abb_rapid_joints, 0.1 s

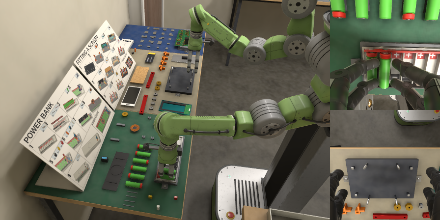R joints 21 -17 65 68 114 155 3, 447 -335 138, 0 0 -100, 0 100 0, 126, tips 18 -74 147, 18 74 147, -18 74 147, -18 -74 147. L joints 9 -16 73 35 143 112 -137, 495 262 36, -1 0 -100, -3 -100 0, 19, tips 19 18 146, 18 -17 145, -18 -17 146, -18 17 147. Torso joints 755. Base. Camera 433 826 899, 10 -71 -69, -99 -15 1
T_ROB_R: MoveAbsJ [20.6,-17.2,64.7,67.9,114.0,154.9,3.4], vmax, fine, tool0;
T_ROB_R: g_MoveTo 126.1;
T_ROB_R: Set_thumb [18.4,-73.8,146.7];
T_ROB_R: Set_index [18.4,73.7,146.7];
T_ROB_R: Set_middle [-18.4,73.7,146.7];
T_ROB_R: Set_ring [-18.4,-73.7,146.7];
T_ROB_L: MoveAbsJ [8.8,-16.1,72.9,34.9,143.2,112.3,-137.0], vmax, fine, tool0;
T_ROB_L: g_MoveTo 18.6;
T_ROB_L: Set_thumb [18.5,17.8,146.4];
T_ROB_L: Set_index [18.4,-16.8,145.5];
T_ROB_L: Set_middle [-18.4,-17.2,146.0];
T_ROB_L: Set_ring [-18.4,17.5,146.6];
Set_torso [755.4];
Set_base [0.0,0.0,0.0];

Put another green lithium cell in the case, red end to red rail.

T_ROB_L: MoveAbsJ [8.9,-16.4,74.2,34.9,142.5,113.7,-137.8], vmax, fine, tool0;
T_ROB_L: g_MoveTo 21.3;
T_ROB_L: Set_thumb [18.5,18.0,146.3];
T_ROB_L: Set_index [18.4,-19.2,146.1];
T_ROB_L: Set_middle [-18.4,-18.9,146.5];
T_ROB_L: Set_ring [-18.4,17.6,146.6];
Set_base [0.1,-0.2,0.0];
